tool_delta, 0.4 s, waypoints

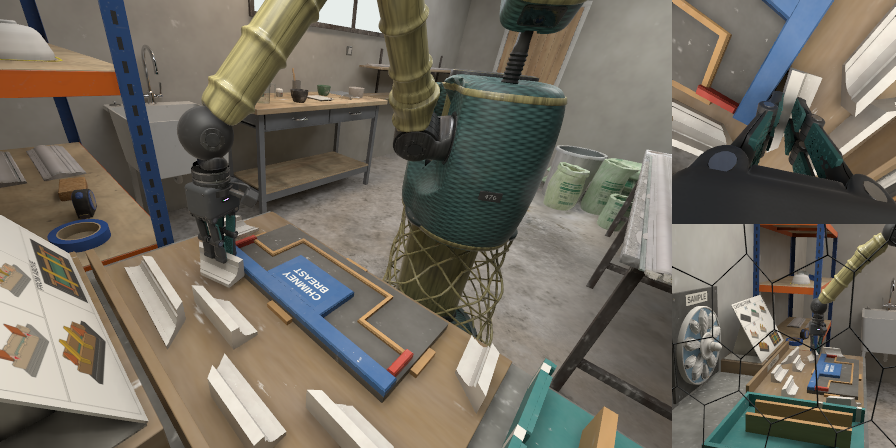R -205 369 516, 0 100 0, -44 -1 -90, 14. Camera 447, 4 49 87, 100 -8 0

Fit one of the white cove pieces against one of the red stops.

R505492449500500559486
